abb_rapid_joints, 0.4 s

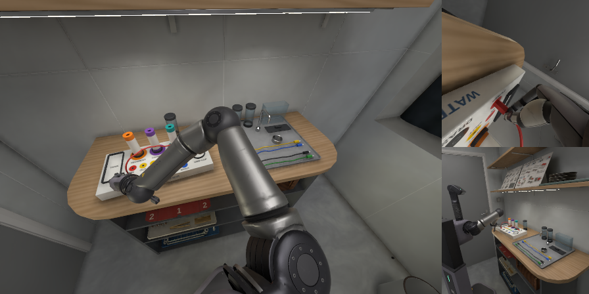R joints 114 23 47 109 -164 -51 38, 593 -12 935, 82 -40 -41, 38 92 -13, 0, tips 12 32 105, 14 46 106, 5 37 58, -8 34 52. Torso joints 735. Base. Head -43 45. Camera 110 -56 1411, 52 -48 -70, -68 -74 0
MoveAbsJ [114.3,23.3,47.2,109.1,-163.5,-50.9,37.6], vmax, fine, tool0;
g_MoveTo 0.0;
Set_thumb [12.3,32.5,105.3];
Set_index [13.7,45.7,106.2];
Set_middle [5.5,36.5,58.3];
Set_ring [-8.2,34.0,51.6];
Set_torso [735.3];
Set_base [0.0,0.0,0.0];
Set_head [-42.5,44.7];

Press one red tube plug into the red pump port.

MoveAbsJ [113.0,23.6,47.5,108.5,-163.8,-50.9,37.2], vmax, fine, tool0;
Set_thumb [14.1,53.2,97.0];
Set_index [17.3,24.6,97.3];
Set_middle [5.5,36.6,54.5];
Set_ring [-8.2,34.0,48.9];
Set_base [0.1,0.0,0.0];
